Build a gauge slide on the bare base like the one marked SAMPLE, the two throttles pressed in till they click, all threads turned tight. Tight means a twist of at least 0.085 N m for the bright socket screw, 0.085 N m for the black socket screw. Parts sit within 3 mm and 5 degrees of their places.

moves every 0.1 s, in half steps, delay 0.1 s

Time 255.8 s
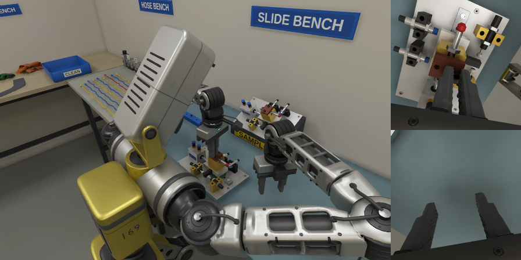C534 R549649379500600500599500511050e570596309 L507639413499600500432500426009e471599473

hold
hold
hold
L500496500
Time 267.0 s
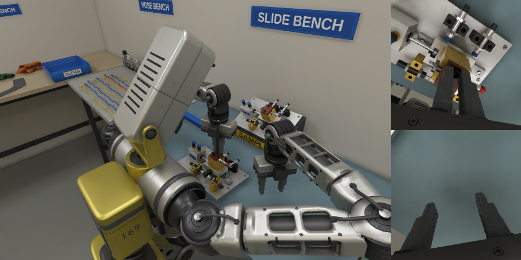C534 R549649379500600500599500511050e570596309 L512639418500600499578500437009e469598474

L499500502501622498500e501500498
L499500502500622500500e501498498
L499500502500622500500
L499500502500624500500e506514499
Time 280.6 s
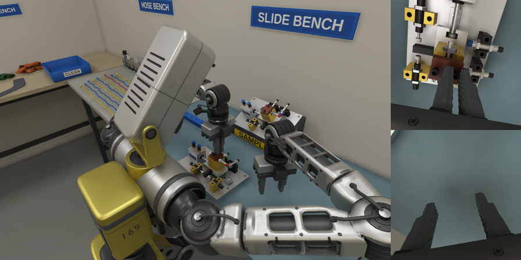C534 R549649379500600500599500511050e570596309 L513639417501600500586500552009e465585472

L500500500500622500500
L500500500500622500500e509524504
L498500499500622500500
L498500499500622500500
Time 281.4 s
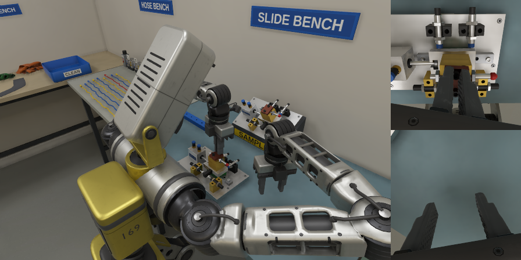C534 R549649379500600500599500511050e570596309 L513639417500600499533499405009e469596474

L500500500500622500500
L500500500500614500500e508518499
L500500500500572500500
L500500500500528500500
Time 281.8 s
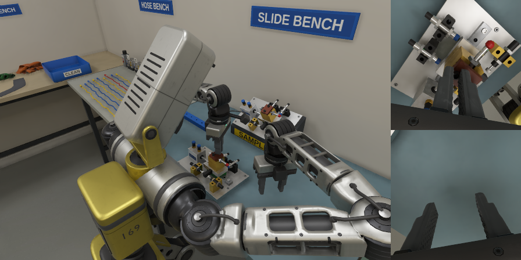C534 R549649379500600500599500511050e570596309 L513639417499600500449499414009e471601474

hold
hold
L500500500500500500510
L500500500500500500506
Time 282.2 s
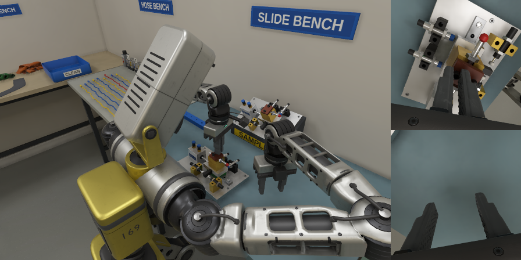C534 R549649379500600500599500511050e570596309 L513639417499600500438499421009e471602474

hold
hold
L500500500500492500500
L500500500500450500500
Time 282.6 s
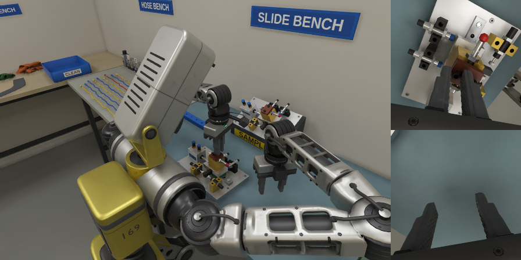C534 R549649379500600500599500511050e570596309 L513639417499600500438499421015e471602474

L500500500500404500500
L498500499500382500500e490474500
L498500499500378500500
L500498500500378500500
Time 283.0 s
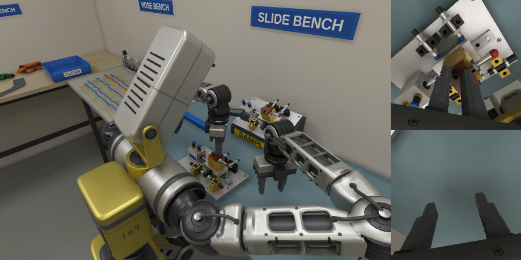C534 R549649379500600500599500511050e570596309 L513639417500600499491499400015e470599474

L500500500500378500500
L500500500500378500500e490472497
L500500500500378500500
L502500501500378500500
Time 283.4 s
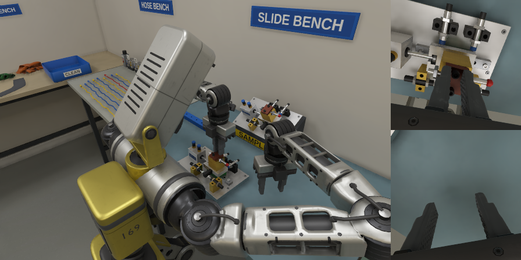C534 R549649379500600500599500511050e570596309 L512639417500600500571500430015e468593473

L500500500500378500500
L500500500500378500500e488470496
L500498500498378499500
L500500500498376499500
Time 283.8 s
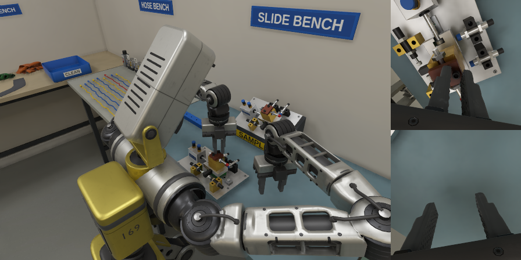C534 R549649379500600500599500511050e570596309 L513639417500600500599500511015e466588472

L500500500500378500500e490468490
L500500500500378500500
L500498500500378500500
L500500500500378500500
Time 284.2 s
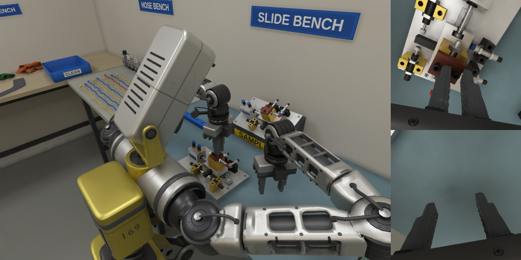C534 R549649379500600500599500511050e570596309 L513639417501600500553500585015e464581471

L502500501500378500500e490464483
L500500500500378500500
L500500500500378500500
L500500500500378500500
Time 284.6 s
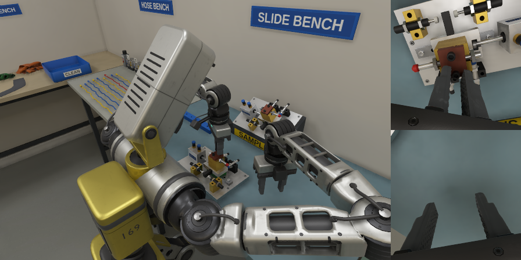C534 R549649379500600500599500511050e570596309 L513639417500600500468500595015e462574468

L500500500500378500500e489462475
L500500500500378500500
L500498500500378500500
L500498500500378500500
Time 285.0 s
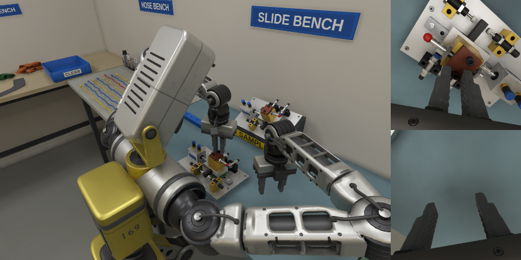C534 R549649379500600500599500511050e570596309 L513639417500600501406500534015e459567463

L500500500500386500500
L500500500500426500500
hold
L499500502500496500500
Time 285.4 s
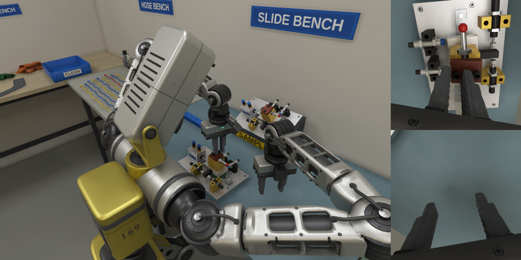C534 R549649379500600500599500511050e570596309 L513639417500600500408500460015e457560457

hold
L500500500500500500486
hold
hold
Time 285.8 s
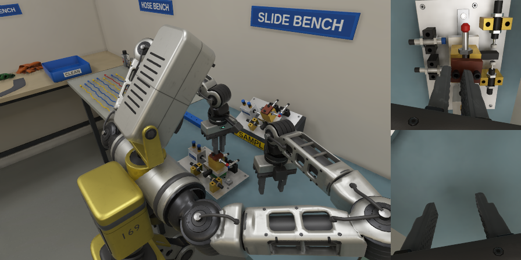C534 R549649379500600500599500511050e570596309 L513639418500600500409500458009e457560457

hold
L500500500500510500500
L500500500500550500500
L500500500500594500500
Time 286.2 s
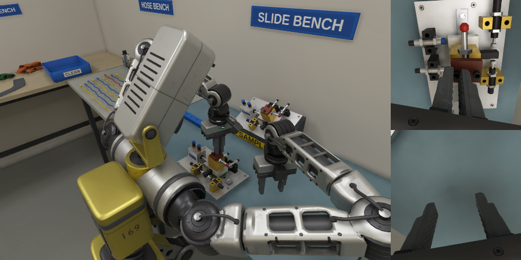C534 R549649379500600500599500511050e570596309 L513639418500600501406500465009e457561457

L500500500500618500500e510532527
L500500500500622500500
L498500499500622500500
L500500500500622500500
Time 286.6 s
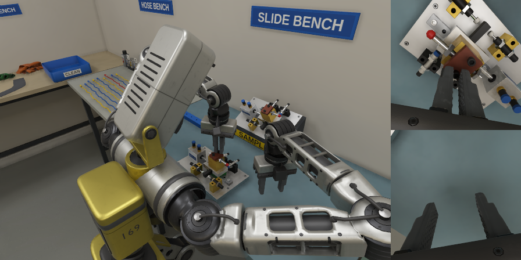C534 R549649379500600500599500511050e570596309 L513639418500600501411500546009e459567463

L500500500500622500500
L500502500500622500500e510532517
L500500500500622500500
L498500499500622500500
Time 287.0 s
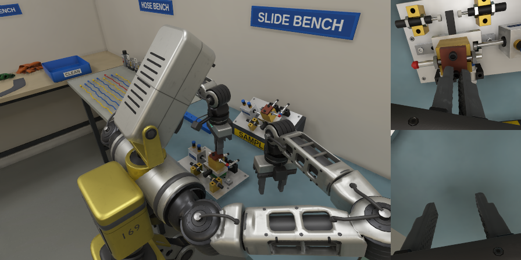C534 R549649379500600500599500511050e570596309 L513639418501600501480500598009e462575468

L500500500500622500500
L500502500499622502500
L500500500499622502500e510528510
L498500499500622500500
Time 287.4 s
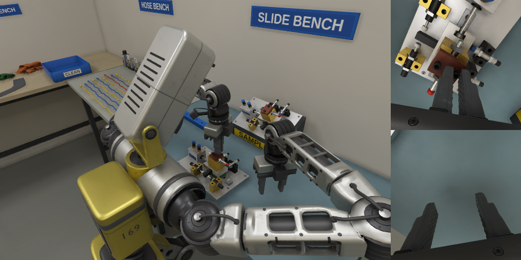C534 R549649379500600500599500511050e570596309 L513639418501600500564500577009e464582471

L498500499500622500500
L500500500500622500500
L500500500500622500500e509526504
L500500500500622500500
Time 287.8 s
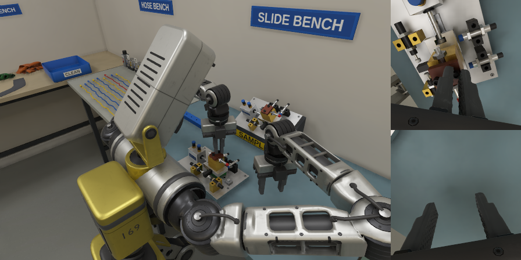C534 R549649379500600500599500511050e570596309 L512639417500600499600500499009e466589473

L500500500500622500500
L501500498500622500500
L501500498500622500500e509522501
L501500498500624500500
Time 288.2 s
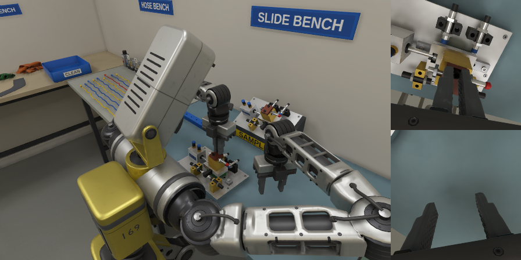C534 R549649379500600500599500511050e570596309 L512639417500600499562500422009e468594474

L500500500500624500500
L500500500500622500500
L500500500500622500500e508518499
L500500500500614500500
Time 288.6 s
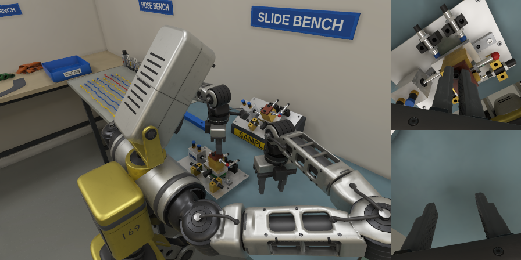C534 R549649379500600500599500511050e570596309 L512639417500600500478500403009e470600474

L500500500500572500500
L500500500500528500500
hold
hold
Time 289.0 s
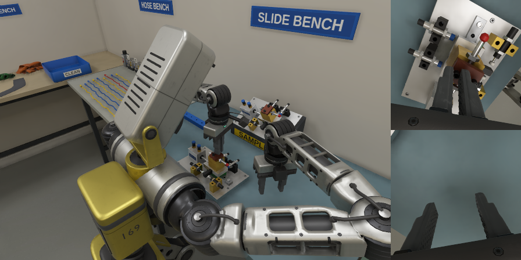C534 R549649379500600500599500511050e570596309 L512639418499600500438500421009e471602474

L500500500500500500510
L500500500500500500505
L500500500500492500500
L500500500500450500500
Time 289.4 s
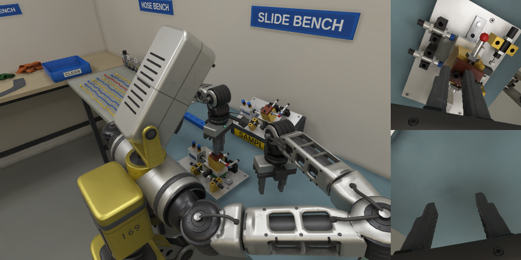C534 R549649379500600500599500511050e570596309 L512639418499600500439500421014e471602474

L500500500500404500500
L500500500500382500500e490474500
L500502500500378500500
L500500500500378500500
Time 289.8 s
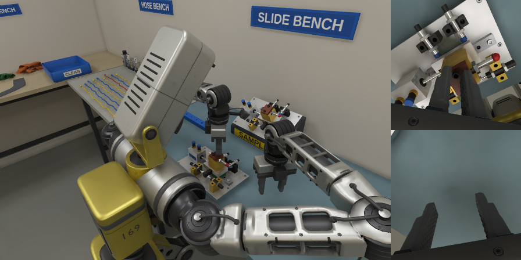C534 R549649379500600500599500511050e570596309 L513639417500600500502500400014e470599474

L500500500500378500500
L500500500500378500500e488470499
L500500500498378499500
L500500500498378499500
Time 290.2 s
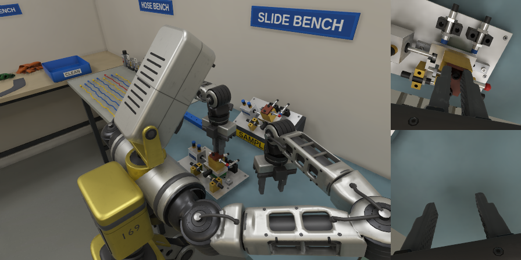C534 R549649379500600500599500511050e570596309 L513639417500600500579500438014e468594473

L500500500500378500500
L500498500500378500500
L501498498500378500500e490468493
L500500500500378500500
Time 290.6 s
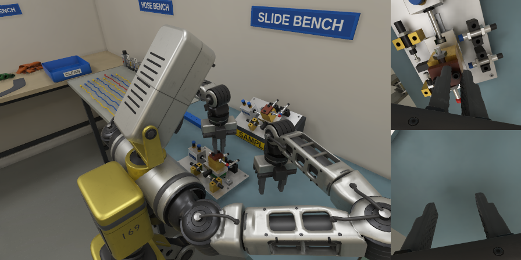C534 R549649379500600500599500511050e570596309 L513639417501600500597499522014e466589473

L500500500500378500500
L500500500500378500500e488468489
L500500500500376500500
L500500500500376500500
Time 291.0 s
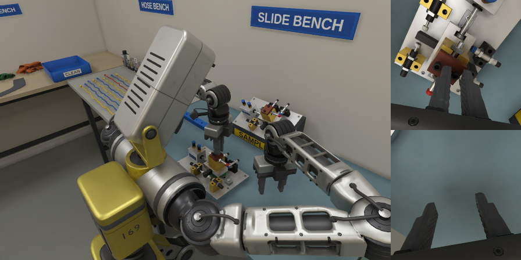C534 R549649379500600500599500511050e570596309 L513639418500600500544500590014e464582471

L500500500500378500500
L500500500500378500500e489464485
L500500500501378498500
L500500500501378498500
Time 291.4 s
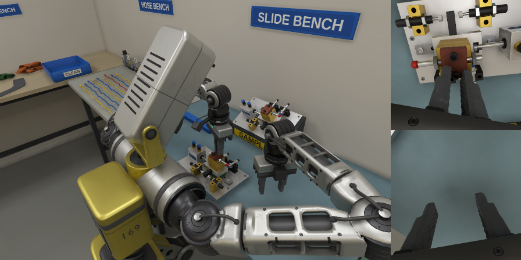C534 R549649379500600500599500511050e570596309 L513639418500600500457500590014e462575468

L500500500500378500500
L500498500500378500500e489462475
L500498500500378500500
L498500499500378500500
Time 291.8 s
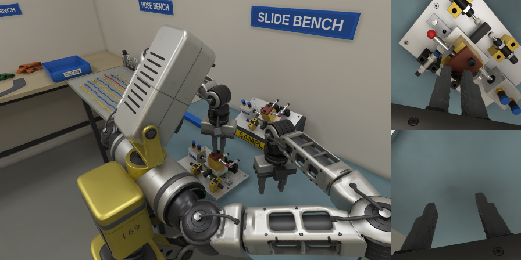C534 R549649379500600500599500511050e570596309 L513639418500600501403500523014e460568463

L500500500500386500500
L500500500500428500500
L500500500500472500500
hold
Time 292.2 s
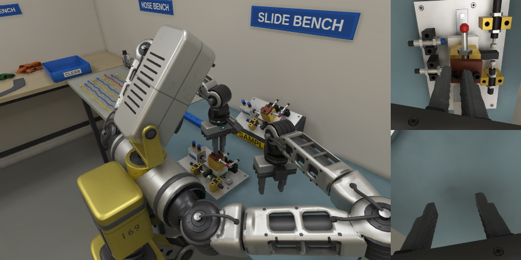C534 R549649379500600500599500511050e570596309 L513639417499600501409500459014e458561458

hold
L500500500500502500486
hold
hold
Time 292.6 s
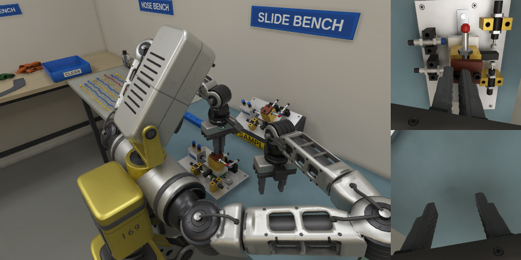C534 R549649379500600500599500511050e570596309 L513639417499600501409500459009e458561458

hold
L500500500500508500500
L500500500500550500500
L500500500500594500500
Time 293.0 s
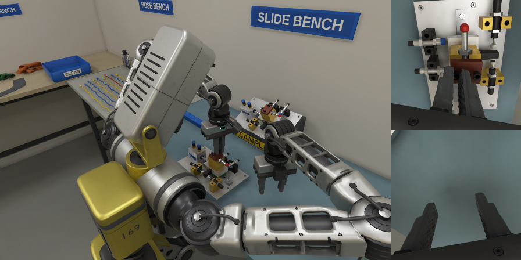C534 R549649379500600500599500511050e570596309 L513639417499600501407500465009e458561458

L500500500500616500500e507532527
L500500500500622500500
L500500500500622500500
L500500500500622500500
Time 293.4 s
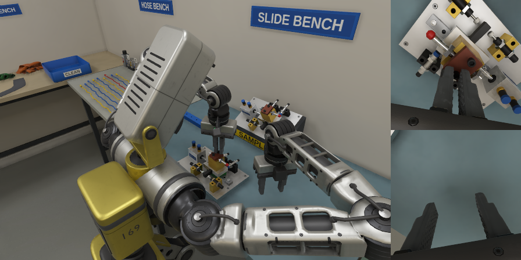C534 R549649379500600500599500511050e570596309 L513639417500600501411499546009e460568463

L500500500499622502500
L500500500499622502500e509532519
L500500500500622500500
L500500500498622499500
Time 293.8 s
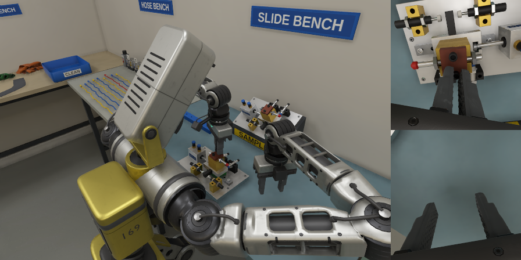C534 R549649379500600500599500511050e570596309 L513639418500600501480499598009e462576468

L500500500500622500500
L500500500500622500500e509530511
L500500500500622500500
L500500500500622500500
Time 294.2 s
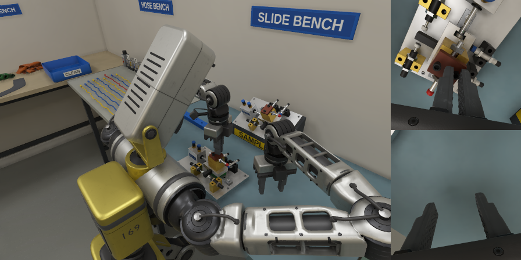C534 R549649379500600500599500511050e570596309 L513639418501600500564499577009e464583471

L500500500500622500500e508524506
L501500498500622500500
L500500500500622500500
L500500500500624500500
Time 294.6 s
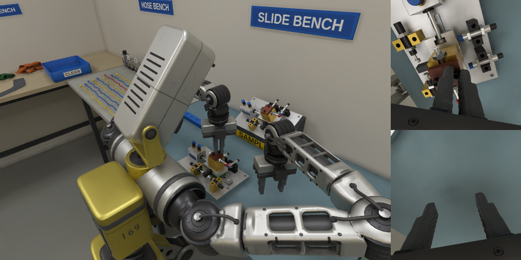C534 R549649379500600500599500511050e570596309 L513639418501600500600499499009e466588473

L498500499500624500500
L498500499500622500500e509522501
L500500500500622500500
L500500500500622500500
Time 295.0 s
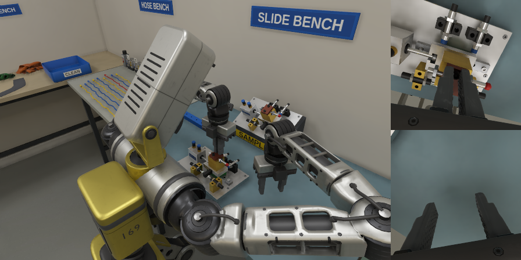C534 R549649379500600500599500511050e570596309 L512639417500600499562499421009e468595474

L500500500500622500500
L500500500500622500500e510516497
L500500500500622500500
L500500500500614500500
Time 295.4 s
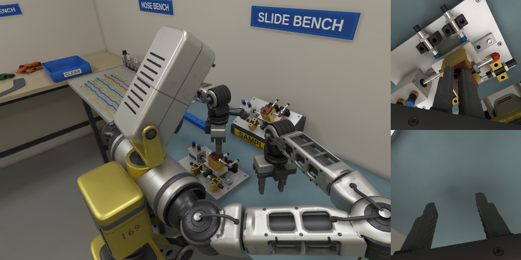C534 R549649379500600500599500511050e570596309 L513640418499600499478499402009e470600474

L500500500500574500500
hold
hold
L500500500500500500500
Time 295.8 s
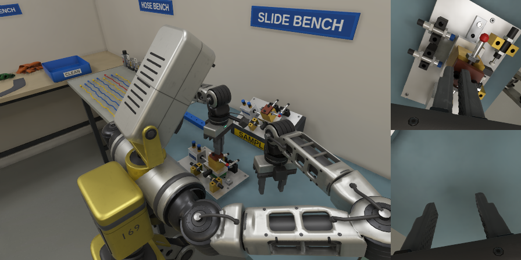C534 R549649379500600500599500511050e570596309 L512640418499600500438499421009e471602474

hold
L500500500500500500510
L500500500500500500506
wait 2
L500500500500492500500
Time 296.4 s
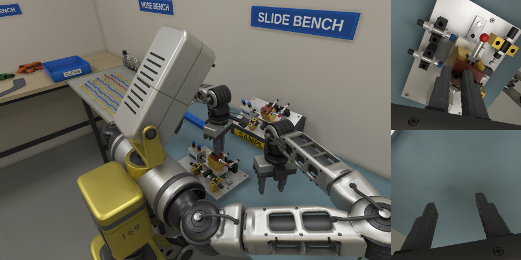C534 R549649379500600500599500511050e570596309 L513640418499600500438499421015e471602474

L500500500500452500500
L500500497500410500500e488462499
L498500499500388500500e482446497
L500498500500384500500
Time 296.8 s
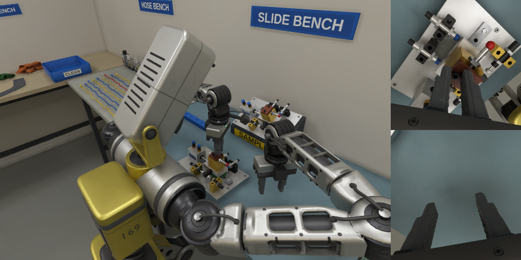C534 R549649379500600500599500511050e570596309 L513640417499600499467499405015e470599474

L502500501500384500500
L502500501500384500500
L500500500500384500500e490474497
L498500499500384500500
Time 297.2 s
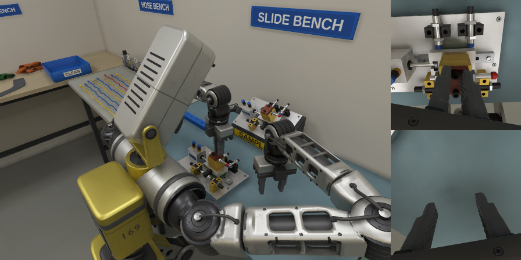C534 R549649379500600500599500511050e570596309 L513640417500600500549500413015e468592473

L500500500500382500500
L500500500500382500500
L500500500500384500500
L500500500500384500500
